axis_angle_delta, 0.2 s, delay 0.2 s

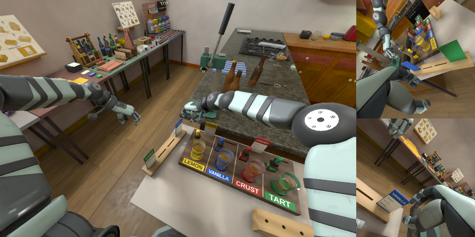R 598 72 172, 6 10 -99, 52 85 12, 26, tips 12 20 104, 20 59 105, 5 58 105, -8 34 55. L 488 330 187, -1 0 -100, -35 94 0, 37, tips 13 -15 104, 20 -64 105, 5 -64 105, -9 -34 55. Base. Camera 134 20 641, 68 15 -71, 22 -98 0

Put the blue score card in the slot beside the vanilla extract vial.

right position: 0.4 5.0 -1.5; rotation: 0.02 -0.03 1.00 9.5; gripper: 2.7; thumb: 0.0 0.0 0.0; index: 0.0 0.0 0.0; middle: 0.0 0.0 0.0; ring: 0.0 0.0 -0.1
left position: 0.0 0.0 0.0; gripper: 3.7; thumb: 0.0 0.0 0.0; index: 0.0 0.0 0.0; middle: 0.0 0.1 0.0; ring: 0.0 0.0 0.0
base: 0.0 0.0 0.0
